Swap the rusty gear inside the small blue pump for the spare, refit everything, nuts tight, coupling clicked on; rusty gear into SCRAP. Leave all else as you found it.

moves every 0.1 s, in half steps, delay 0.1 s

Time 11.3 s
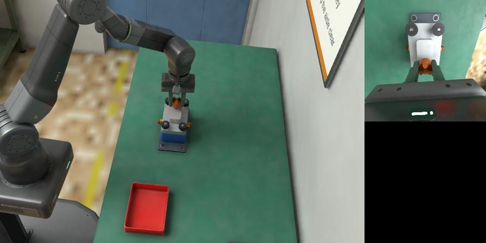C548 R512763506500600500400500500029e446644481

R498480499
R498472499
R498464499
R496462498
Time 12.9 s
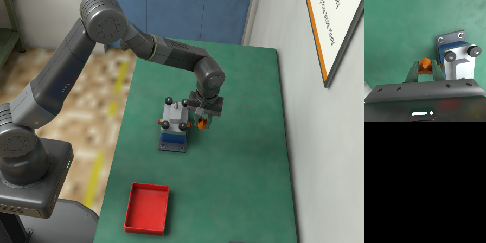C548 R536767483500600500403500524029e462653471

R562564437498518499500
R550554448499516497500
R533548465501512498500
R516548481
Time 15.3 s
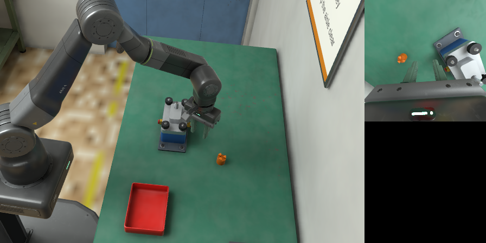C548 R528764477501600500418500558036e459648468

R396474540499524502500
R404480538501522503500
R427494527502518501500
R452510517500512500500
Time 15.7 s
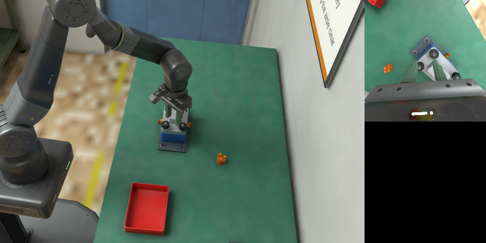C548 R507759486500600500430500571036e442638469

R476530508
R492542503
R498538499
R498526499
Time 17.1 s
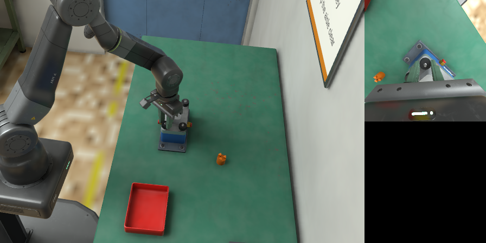C548 R503769488500600500428500569027e444640473

R498498499500394500500
R498498499500390500500
R498498499500390500500
R498498499500390500500
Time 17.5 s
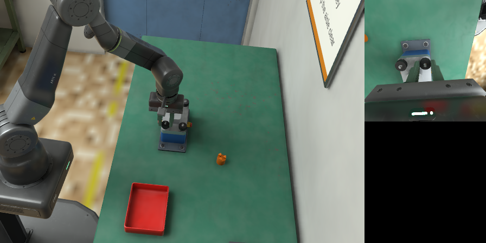C548 R503769488500600500400500497026e444640473

R498498499500390500500
R498498499500390500500
R498498499500390500500
R496498498500388500500
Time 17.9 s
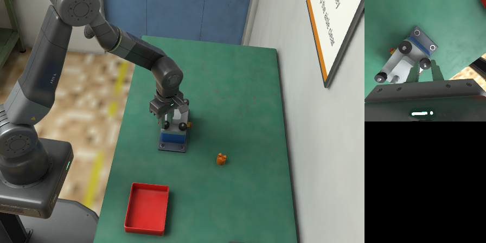C548 R503768488500600500434500425026e444640473

R496498498500388500500
R496498498500390500500
R496498498500390500500
R496498498500390500500
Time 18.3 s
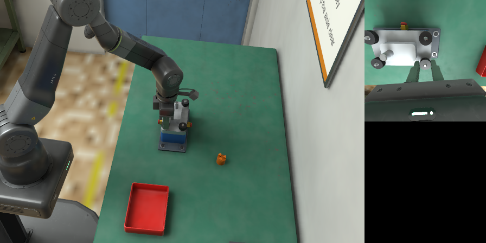C548 R503768488500600500512500401026e444640473

R496498498500390500500
R497498496500390500500
R497498496500388500500
R497498496498388499500
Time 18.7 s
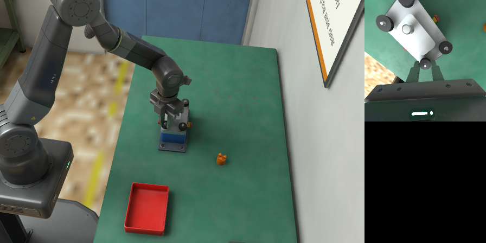C548 R503768488500600500581501442026e444640473

R497498496500390500500
R497498496500390500500
R497498496501390498500
R497498496501390498500
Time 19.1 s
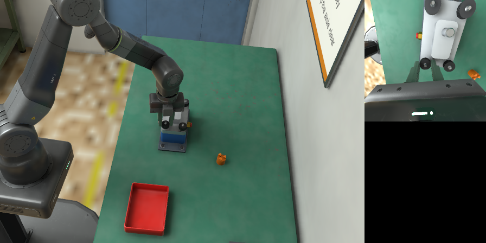C548 R503768488500600500598500522026e444640473

R499498497501390498500
R499498497499390497500
R499498497499388497500
R499498497500388500500
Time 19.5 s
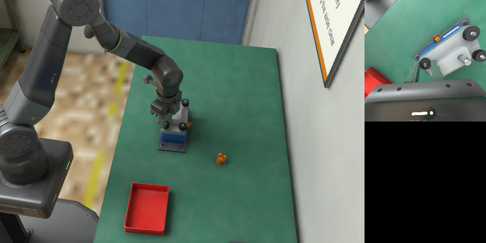C548 R503768488500600500550500586026e444640473

R499498497500388500500
R499498497500396500500
R499498497500436500500
R499498497501478498500
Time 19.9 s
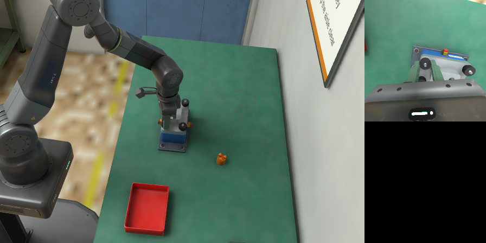C548 R503768488500600500476500597026e444640473

hold
R499498497500500500500
hold
hold
R499498497500500500510
R499498497500500500508
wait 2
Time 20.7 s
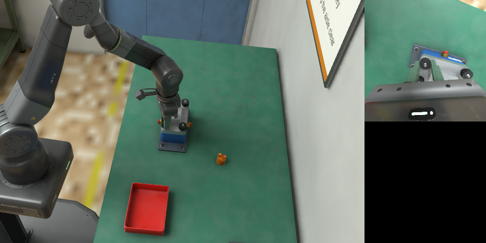C548 R503768488500600500472500596026e443640473

hold
hold
R498498499
R498490499
R498482499500508500500
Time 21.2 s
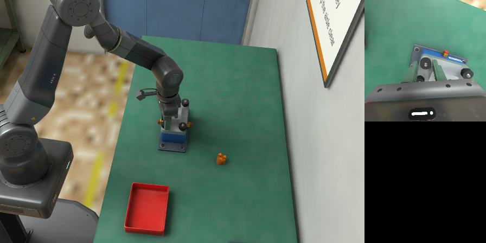C548 R503768488500600500472500596034e444640473

R496486498500546500500
R496494498500588500500
R498498499500606500500
R498498499500610500500
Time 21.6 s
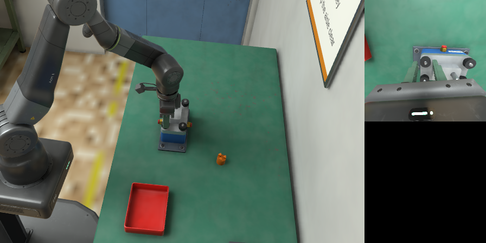C548 R503766488500600500506500600034e442639472

R498500499500610500500
R499500497500610500500
R499498497500610500500
R496498498500610500500
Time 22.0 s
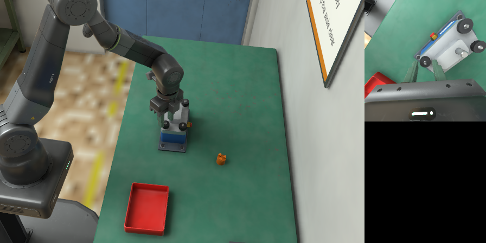C548 R503766488500600500577500563034e442639472

R496498498500610500500
R498498499500610500500
R498498499500610500500
R498498499500610500500
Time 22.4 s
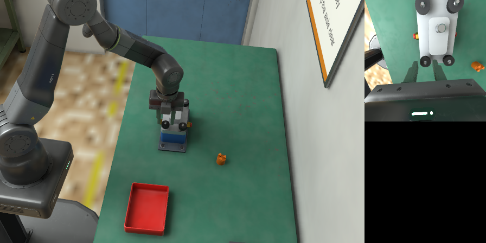C548 R503766488500600500599500486034e442639472

R498498499500610500500
R499500497500612500500
R499500497500612500500
R498498499500610500500
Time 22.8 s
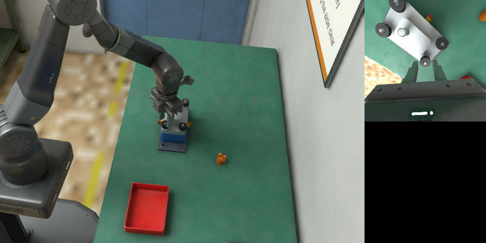C548 R503766488500600500556500417034e442639472

R498498499500610500500
R496498498500610500500
R496498498500610500500
R498498499500610500500
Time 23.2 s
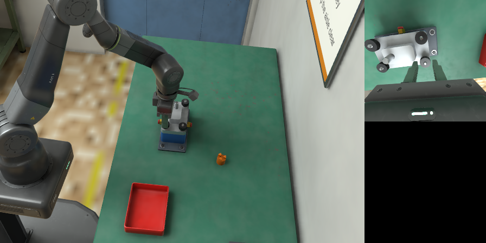C548 R503766488500600500476500403034e442639472

R499498497501610498500
R499500497501610498500
R498498499500610500500
R498500499500610500500
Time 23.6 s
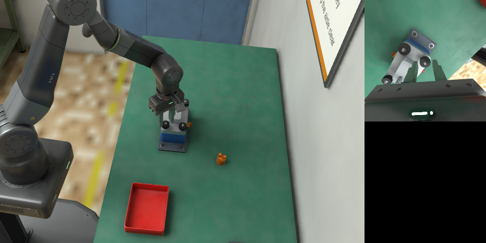C548 R503766488500600500412500452034e442639472

R498504499500610500500
R496508498500610500500
R498510499501610498500
R498510499501602498500
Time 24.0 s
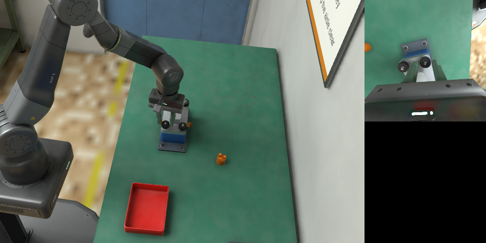C548 R503767488500600500406500533034e443639473

R498504499500564500500
R499500497500524500500
hold
hold
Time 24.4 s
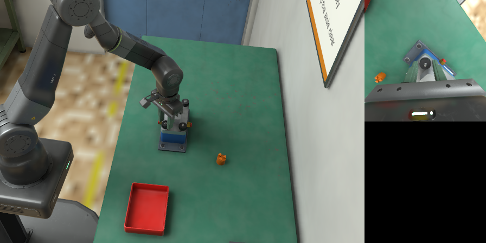C548 R503768488500600500433500574034e444640473

R496498498500498500466
hold
R498498499
hold
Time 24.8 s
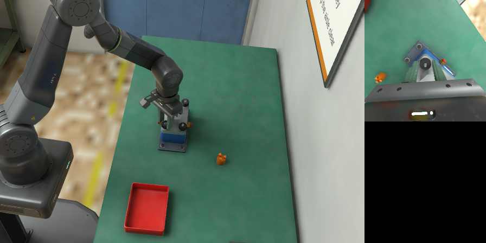C548 R503768488500600500433500574027e444640473

R498498499500494500500
R498498499500454500500
R498498499500412500500
R498498499500394500500
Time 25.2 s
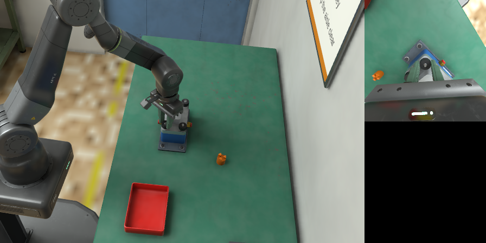C548 R503768488500600500423500563026e444640473

R498498499500390500500
R498498499500390500500
R498498499500390500500
R498498499500390500500
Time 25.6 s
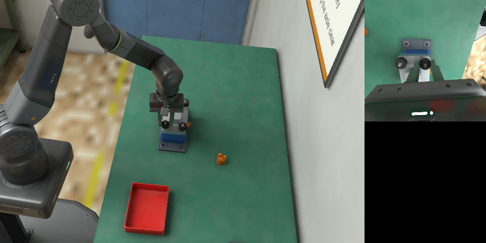C548 R503768488500600500401500487026e443640473

R498498499500390500500
R496498498500388500500
R496498498500388500500
R496498498500390500500
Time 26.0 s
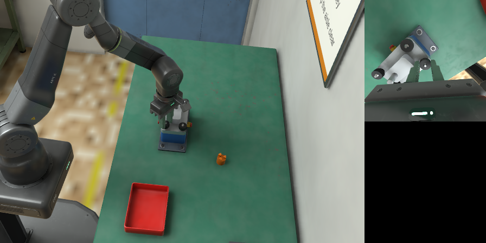C548 R503768488500600500443500418026e443640473

R496498498500390500500
R496498498500388500500
R496498498500388500500
R496498498500390500500
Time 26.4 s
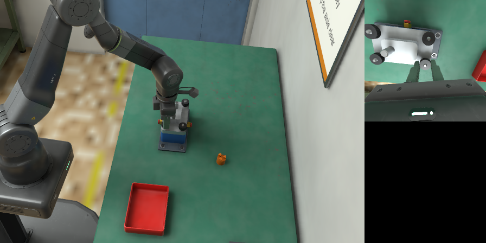C548 R503768488500600500522500403026e443640473

R496498498500390500500
R496498498500390500500
R497498496500390500500
R497498496500390500500
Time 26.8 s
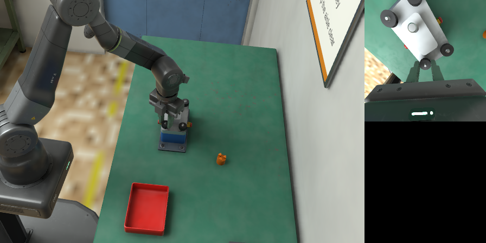C548 R503768488500600500587500451026e443640473

R497498496498390499500
R497498496498388499500
R497498496500388500500
R497498496500390500500
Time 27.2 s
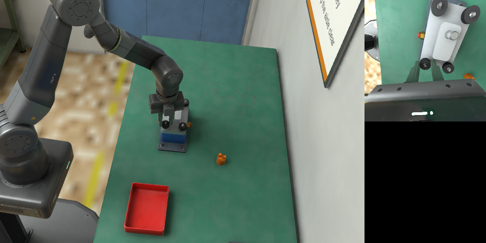C548 R503768488500600500595500532026e443640473

R499498497500390500500
R499498497498388499500
R499498497499388497500
R499498497501388498500
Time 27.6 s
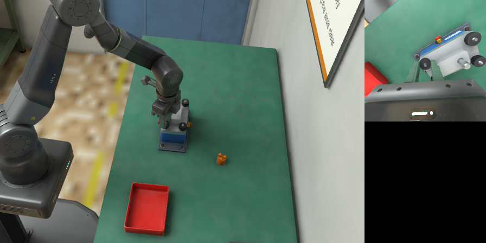C548 R503768488500600500541500591026e443640473

R499498497500396500500
R499498497500436500500
hold
hold
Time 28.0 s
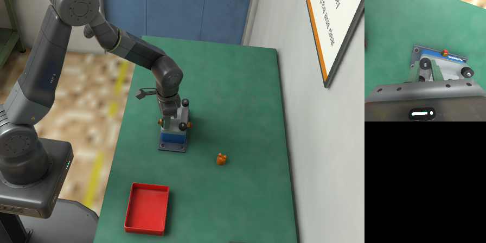C548 R503768488500600500473500596026e443640473

hold
R498498499500500500510
R498498499500500500508
hold
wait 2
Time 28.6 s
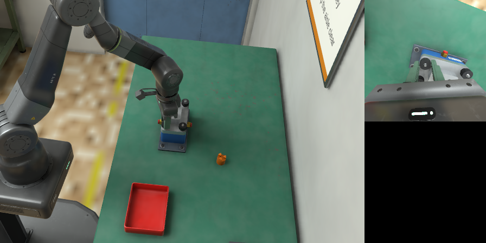C548 R503768488500600500472500596037e443640473

hold
R499494497
R499486497
R496484498500524500500
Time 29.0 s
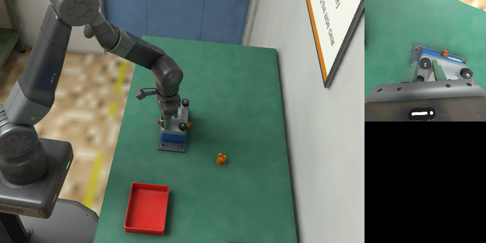C548 R503768488500600500472500596034e443639473

R496490498500568500500
R498496499500600500500
R498500499500610500500
R498500499500610500500
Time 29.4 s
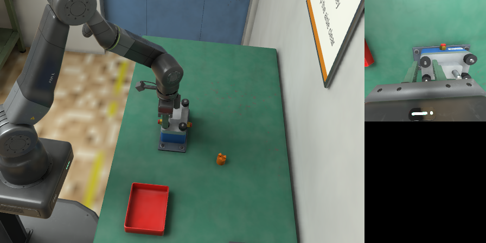C548 R503766488500600500516500599034e442639472

R499498497500610500500
R499498497500610500500
R496498498500610500500
R496500498500610500500
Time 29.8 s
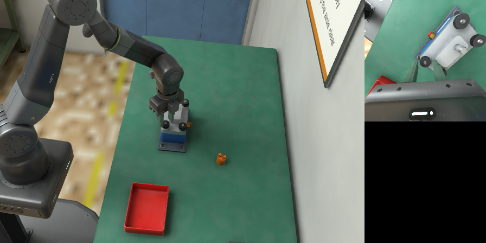C548 R503766488500600500583500555034e442639472

R498498499500610500500
R498498499500610500500
R498498499500610500500
R499498497500610500500
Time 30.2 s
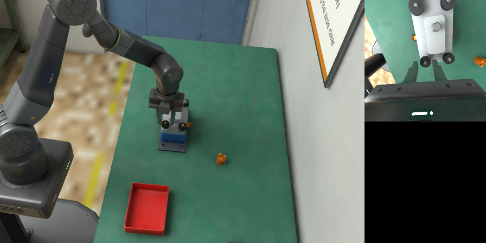C548 R503766488500600500597500475034e442639472

R499498497500610500500
R498500499500610500500
R498500499500610500500
R498498499500610500500
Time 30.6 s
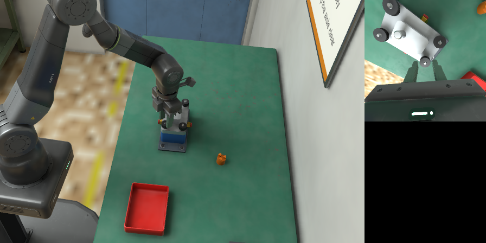C548 R503766488500600500547500412034e442639472

R496498498500610500500
R496498498500610500500
R498498499501612498500
R499498497501612498500
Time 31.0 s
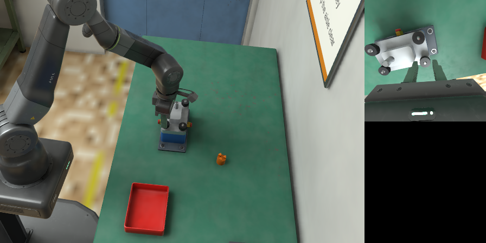C548 R503766488500600500467500406034e442639472

R499498497500610500500
R498498499500610500500
R498500499500610500500
R498502499500610500500
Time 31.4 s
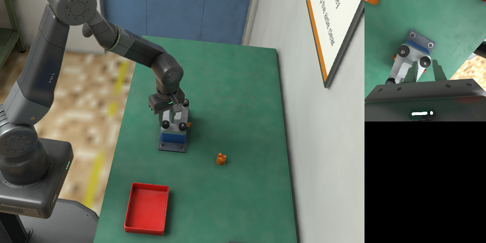C548 R503766488500600500408500462034e442639472

R498506499501610498500
R496508498501610498500
R497510496500610500500
R499508497500586500500
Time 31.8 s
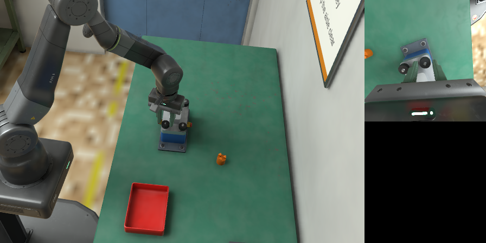C548 R503767488500600500409500543034e443639473

R498502499501542498500
hold
hold
hold
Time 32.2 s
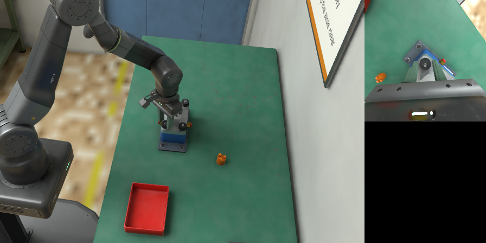C548 R503768488500600500433500574034e443639473

R498498499500500500466
hold
hold
R498500499
hold
